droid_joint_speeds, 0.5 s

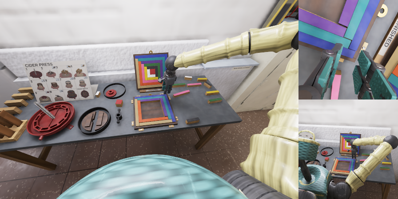R joints 126 42 42 113 -78 -57 -37, 709 -219 809, 11 2 -99, 99 10 12, 30. Torso joints 499. Base. Camera 129 -11 1347, 68 -9 -73, -13 -99 0

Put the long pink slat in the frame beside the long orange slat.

[-0.03, 0.26, -0.07, -0.27, 0.16, -0.20, -0.76, 0.73, 0.001, 0.000, 0.000, 0.000]
